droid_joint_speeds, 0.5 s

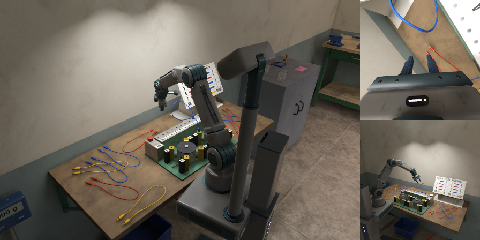R joints 24 33 -1 91 -21 34 -50, 619 -315 220, 27 -36 -89, -58 68 -45, 35. Torso joints 583. Base. Camera -321 988 1094, 45 -73 -52, -85 -53 1

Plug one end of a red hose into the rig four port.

[-0.45, 0.51, -0.27, -0.35, -0.63, 0.42, -0.15, 0.68, 0.000, 0.000, 0.000, 0.000]
